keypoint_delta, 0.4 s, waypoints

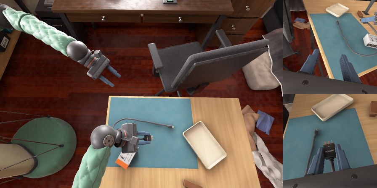R 22 664 54, 75 66 4, 7 -2 -100, 25. L -132 631 328, 74 53 -42, -50 0 -87, 48. Camera 1536, 0 93 37, 100 0 0

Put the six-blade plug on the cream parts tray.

R656497459466507548479509602 L500500500
